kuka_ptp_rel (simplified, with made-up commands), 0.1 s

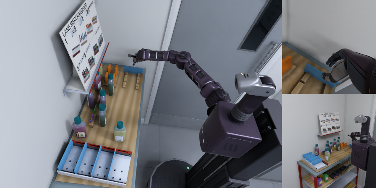R joints 103 58 -126 55 63 -59 103, 562 -591 136, 26 -9 -96, 5 -99 11, 26, tips 13 20 104, 17 59 105, 4 59 105, -11 60 102, -23 60 92. Torso joints 680. Base. Camera 449 479 954, 1 -68 -73, -98 -14 12

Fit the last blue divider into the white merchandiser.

PTP_REL {A1 -1.80, A2 -0.44, A3 0.30, A4 -1.66, A5 0.09, A6 1.38, A7 0.48}
GRIP(26.3)
